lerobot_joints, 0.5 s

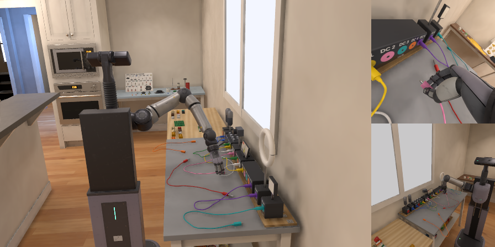R joints 133 51 -88 110 58 -15 43, -86 -569 869, 9 -20 -98, -100 -3 -9, 8, tips 15 30 104, 18 50 105, 3 50 105, -10 44 101. Torso joints 760. Base. Camera -1510 -333 1582, 96 -4 -29, -5 -100 -4
{"j1.pos": 132.5, "j2.pos": 51.0, "j3.pos": -87.8, "j4.pos": 109.8, "j5.pos": 57.8, "j6.pos": -15.4, "j7.pos": 42.9, "grip.pos": 9, "thumb_x.pos": 14.5, "thumb_y.pos": 29.9, "thumb_z.pos": 103.5, "index_x.pos": 18.2, "index_y.pos": 50.5, "index_z.pos": 105.3, "middle_x.pos": 3.1, "middle_y.pos": 49.7, "middle_z.pos": 104.6, "ring_x.pos": -10.4, "ring_y.pos": 44.1, "ring_z.pos": 101.5, "t1.pos": 760.2, "forward.pos": 0.0, "left.pos": 0.0, "turn_left.pos": 0.0}

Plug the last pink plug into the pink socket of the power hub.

{"j1.pos": 126.6, "j2.pos": 59.7, "j3.pos": -83.9, "j4.pos": 91.8, "j5.pos": 55.2, "j6.pos": -17.9, "j7.pos": 47.0, "grip.pos": 0, "thumb_x.pos": 15.9, "thumb_y.pos": 54.2, "thumb_z.pos": 91.9, "index_x.pos": 16.7, "index_y.pos": 33.3, "index_z.pos": 98.0, "middle_x.pos": 3.6, "middle_y.pos": 43.6, "middle_z.pos": 101.4, "ring_x.pos": -10.0, "ring_y.pos": 41.3, "ring_z.pos": 100.3, "t1.pos": 760.2, "forward.pos": 0.1, "left.pos": -0.1, "turn_left.pos": 0.0}
